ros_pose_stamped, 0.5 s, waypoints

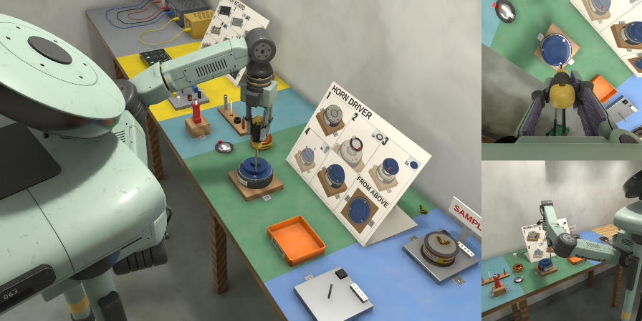R 687 143 236, 0 0 -100, 41 -91 0, 31. Base. Camera -5 -594 924, 51 60 -62, 76 -65 0
pose: {position: {x: 0.6868, y: 0.1435, z: 0.2355}, orientation: {x: -0.978, y: -0.208, z: 0.000, w: 0.000}}
gripper: {position: 0.0306}
base: {forward: 0.0000, left: 0.0000, turn_left: 0.000}

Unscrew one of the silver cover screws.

pose: {position: {x: 0.6840, y: 0.1433, z: 0.2355}, orientation: {x: -0.926, y: 0.378, z: 0.001, w: 0.001}}
gripper: {position: 0.0000}
base: {forward: -0.0001, left: 0.0001, turn_left: 0.000}
